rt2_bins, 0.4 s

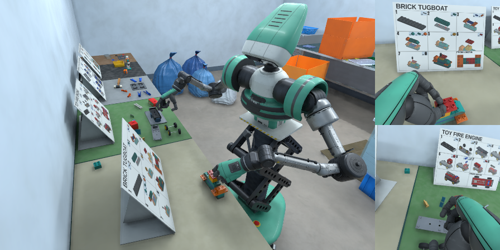R 429 -352 148, 21 37 -90, 85 -52 -2, 30, tips 16 15 107, 16 78 108, 6 44 74, -10 40 66, -21 39 59. L 467 150 105, -7 -62 -78, -99 13 -2, 0, tips 17 -36 124, 17 -53 124, 6 -43 68, -10 -41 61, -22 -40 55. Base. Camera 955 679 754, -46 -72 -51, -84 54 0

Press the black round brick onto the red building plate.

0 128 128 128 128 128 128 175 128 128 128 128 128 128 128 128 128 128 128 128 128 128 128 129 129 135 127 126 128 255 128 128 128 128 128 128 128 128 128 128 128 128 128 128 128 128 128 128
